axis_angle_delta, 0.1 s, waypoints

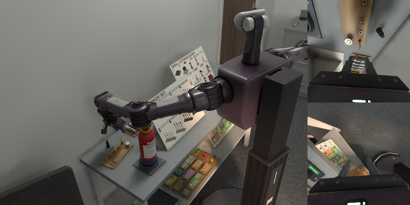R 323 -579 48, -1 -1 -100, -96 26 1, 48. L 544 438 111, 18 -38 -90, 90 43 0, 36. Base. Camera -607 960 1084, 70 -47 -54, -59 -81 -7

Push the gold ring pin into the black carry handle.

right position: 0.0 -0.1 -0.1; rotation: 0.29 -0.46 0.84 0.8
left position: -0.6 1.4 -1.3; rotation: 0.68 -0.59 0.45 0.1
base: 0.0 0.0 0.0
